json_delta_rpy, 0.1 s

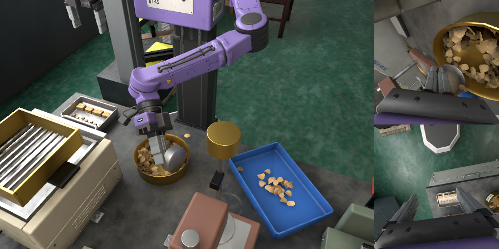R 429 -133 246, 0 0 -100, 0 100 0, 94. L 705 265 76, 60 52 -60, -78 23 -58, 6. Camera 1101 538 668, -64 -32 -70, -42 91 -3

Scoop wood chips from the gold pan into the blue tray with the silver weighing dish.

{"left": {"position": {"x": -2.1, "y": -7.2, "z": 0.5}, "rotation": {"roll": 0.3, "pitch": -0.1, "yaw": 0.0}, "grip": 0.04}}
